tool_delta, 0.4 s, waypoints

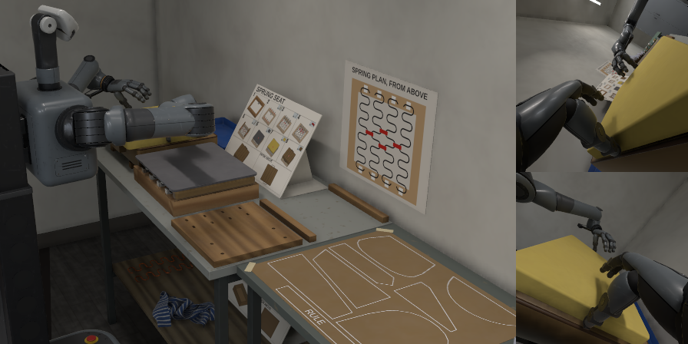R -323 838 2461, -19 89 41, -37 -45 81, 89, tips 17 -6 124, 28 100 125, 6 100 125, -13 40 66. L -454 828 2703, 69 71 -13, -55 64 53, 90, tips 17 6 123, 28 -100 125, 6 -100 125, -17 -100 121. Base. Camera 960, 0 38 93, 100 -1 0

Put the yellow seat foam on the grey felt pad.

R502512507500500500492t500500500i500500500m500500500r500500500 L507490507500500500490t500500500i500500501m500500500r500500500 B500500500
